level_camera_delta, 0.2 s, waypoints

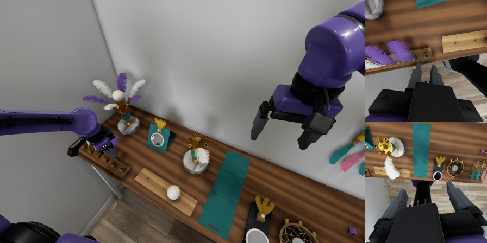R 220 293 227, 0 100 0, 97 0 -25, 94. L -291 573 365, 10 99 7, 64 -1 -77, 23. Base. Camera 741, 0 73 69, 100 0 0

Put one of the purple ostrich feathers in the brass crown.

R501500501 L453546504504462498500 B500500500
